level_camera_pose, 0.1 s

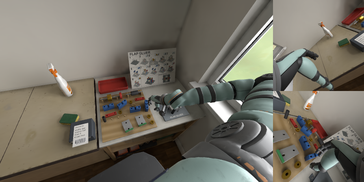R 125 538 338, -2 100 0, -60 -1 80, 31, tips 12 17 104, 18 61 105, 3 61 105. L -486 355 -2, 0 100 0, 46 -1 -89, 81, tips 13 10 103, 18 -89 104, 3 -90 105. Base. Head -27 44. Camera 1385, 4 76 65, 100 -5 0
R531635335498600500440499580031t500500500i500500500m500500500 L379589249500600500546499411081t500500500i500500500m500500500 B500500500 E500500

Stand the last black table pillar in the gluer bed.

R517637333498600500437499578032
